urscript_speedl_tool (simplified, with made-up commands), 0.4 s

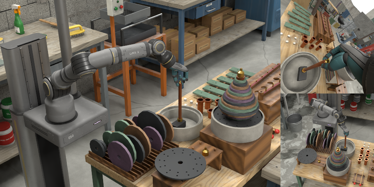R 143 851 1681, 0 100 0, 99 0 15, 2, tips 11 28 105, 18 49 106, 5 38 59. Base. Camera 1089, -2 47 88, 100 4 0

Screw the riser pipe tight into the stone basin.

speedl(in_tool([0.000, 0.000, 0.000, 0.00, 0.00, 0.00]), a=5)
rq_move(249)
set_thumb([-0.011, -0.047, 0.014])
set_index([-0.009, 0.045, 0.017])
set_middle([0.000, 0.000, 0.000])
set_base([0.000, 0.000, 0.000])
